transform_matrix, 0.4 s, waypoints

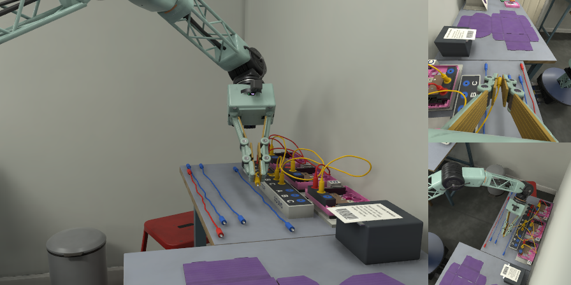R 837 305 98, -12 -74 -67, -99 17 -1, 10. Base. Camera 550 -659 385, 19 96 -21, 98 -19 0
matrix: -0.121 -0.986 -0.117 0.837 -0.654 0.168 -0.737 0.305 0.747 -0.012 -0.665 0.098; gripper: 0.010
base: 0.000 0.000 0.000

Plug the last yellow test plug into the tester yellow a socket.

matrix: -0.372 -0.911 -0.176 0.816 -0.820 0.411 -0.397 0.305 0.434 -0.004 -0.901 0.169; gripper: 0.000
